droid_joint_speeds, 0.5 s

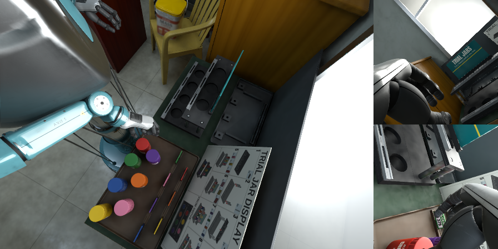R joints -49 5 -16 115 -53 -58 66, 113 -264 963, -13 -22 -97, 85 -52 0, 42, tips 15 8 124, 16 85 125, 6 43 74. L joints -26 50 -33 111 2 19 18, 246 141 1079, 42 -52 -74, -48 57 -67, 22, tips 15 -28 125, 21 -65 125, 4 -65 126. Torso joints 609. Base. Camera 85 -481 1578, 27 24 -93, 79 -61 7

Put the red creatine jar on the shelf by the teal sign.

[-0.09, 0.25, -0.14, 0.02, -0.02, -0.10, 0.30, 0.56, 0.000, 0.000, 0.000, 0.000, 0.000, 0.000, 0.000, 0.000, 0.000, 0.00, 0.00, 0.00, 0.00, 0.00, 0.00, 0.00, 0.77, 0.000, 0.000, 0.000, 0.000, 0.000, 0.000, 0.000, 0.000, 0.000, 0.000, 0.000, 0.000, 0.000]
